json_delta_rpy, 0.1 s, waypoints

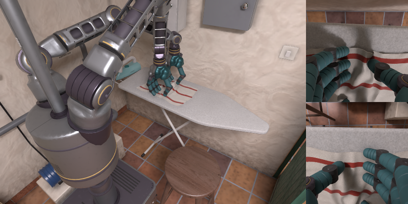R 661 -68 909, 0 1 -100, 1 100 1, 46, tips 0 -46 232, 37 28 234, 0 28 235, -37 28 235. L 847 -75 908, 0 0 -100, 0 -100 0, 43, tips 0 42 232, 37 -31 234, 0 -29 235, -37 -29 235. Camera -275 -721 1747, 61 47 -64, 58 -81 -5

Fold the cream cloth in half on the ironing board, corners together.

{"right": {"position": {"x": -0.4, "y": 0.1, "z": -2.4}, "rotation": {"roll": 1.1, "pitch": 0.0, "yaw": 0.2}, "grip": 0.20, "thumb": {"thumb_x": 0.0, "thumb_y": 0.1, "thumb_z": -0.3}, "index": {"index_x": 0.0, "index_y": -5.0, "index_z": 0.0}, "middle": {"middle_x": 0.0, "middle_y": -5.0, "middle_z": 0.0}, "ring": {"ring_x": 0.0, "ring_y": -5.0, "ring_z": 0.0}}, "left": {"position": {"x": -0.1, "y": 0.9, "z": -2.7}, "rotation": {"roll": 0.5, "pitch": 0.1, "yaw": -0.1}, "grip": 0.20, "thumb": {"thumb_x": 0.0, "thumb_y": 1.0, "thumb_z": 0.0}, "index": {"index_x": 0.0, "index_y": 4.0, "index_z": 0.0}, "middle": {"middle_x": 0.0, "middle_y": 5.0, "middle_z": 0.0}, "ring": {"ring_x": 0.0, "ring_y": 5.0, "ring_z": 0.0}}}
